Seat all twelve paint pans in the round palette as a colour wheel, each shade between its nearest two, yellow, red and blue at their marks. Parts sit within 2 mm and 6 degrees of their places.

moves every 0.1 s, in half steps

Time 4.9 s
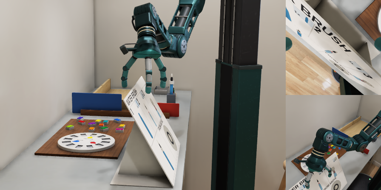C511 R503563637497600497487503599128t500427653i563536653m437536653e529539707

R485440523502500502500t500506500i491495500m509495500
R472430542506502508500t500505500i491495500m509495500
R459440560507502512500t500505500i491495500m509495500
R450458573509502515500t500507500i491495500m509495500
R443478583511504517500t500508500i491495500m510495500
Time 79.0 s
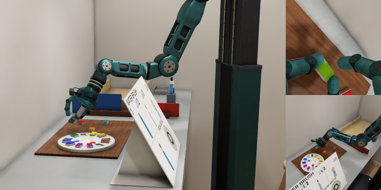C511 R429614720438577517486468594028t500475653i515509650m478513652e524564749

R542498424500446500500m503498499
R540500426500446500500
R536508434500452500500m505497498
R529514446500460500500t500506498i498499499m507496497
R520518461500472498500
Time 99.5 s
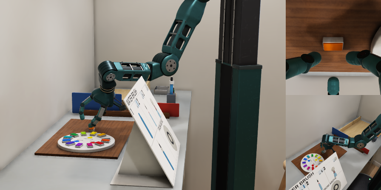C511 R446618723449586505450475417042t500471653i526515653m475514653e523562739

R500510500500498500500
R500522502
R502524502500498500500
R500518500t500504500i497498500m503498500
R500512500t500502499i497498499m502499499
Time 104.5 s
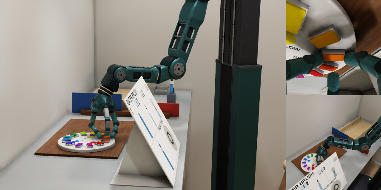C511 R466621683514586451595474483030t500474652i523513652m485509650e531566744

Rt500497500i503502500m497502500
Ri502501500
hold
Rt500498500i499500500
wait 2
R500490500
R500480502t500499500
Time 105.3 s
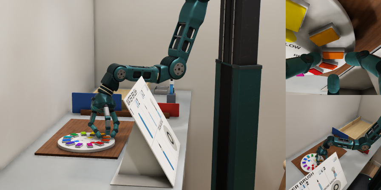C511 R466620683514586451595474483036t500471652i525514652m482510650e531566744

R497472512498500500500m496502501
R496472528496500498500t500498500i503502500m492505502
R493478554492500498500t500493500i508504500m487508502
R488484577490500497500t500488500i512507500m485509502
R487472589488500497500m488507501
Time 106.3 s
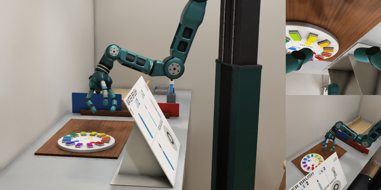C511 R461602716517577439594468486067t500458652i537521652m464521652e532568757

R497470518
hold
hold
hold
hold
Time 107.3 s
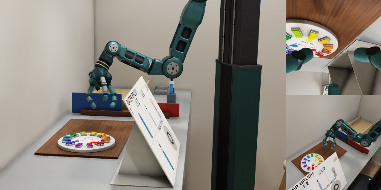C511 R461598718517577439594468486067t500458652i537521652m464521652e530567757

done
